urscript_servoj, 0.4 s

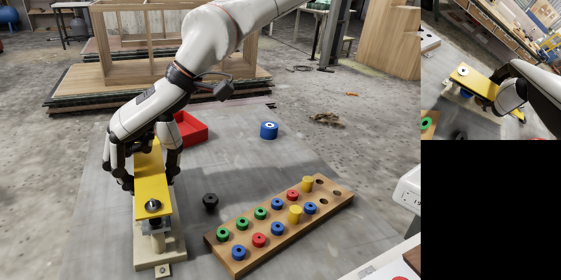R joints 33 28 90 9 31 -34, 679 -348 944, 0 0 -100, 94 -35 0, 42, tips 22 32 177, 34 95 179, 9 97 178, -14 57 94, -30 55 85. Torso joints 477. Base. Camera 815 68 1284, -48 -71 -52, -83 56 -1
servoj([0.5821, 0.4873, 1.5656, 0.1555, 0.5466, -0.5870])
rq_move(176)
set_thumb([0.022, 0.032, 0.177])
set_index([0.034, 0.095, 0.179])
set_middle([0.009, 0.097, 0.178])
set_ring([-0.014, 0.057, 0.094])
set_little([-0.030, 0.055, 0.085])
set_torso([0.477])
set_base([0.000, 0.000, 0.0000])

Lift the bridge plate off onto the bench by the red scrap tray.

rq_move(210)
set_thumb([0.023, 0.058, 0.171])
set_index([0.032, 0.081, 0.175])
set_middle([0.009, 0.086, 0.174])
set_ring([-0.014, 0.057, 0.090])
set_little([-0.029, 0.056, 0.081])
set_base([0.000, 0.000, 0.0001])
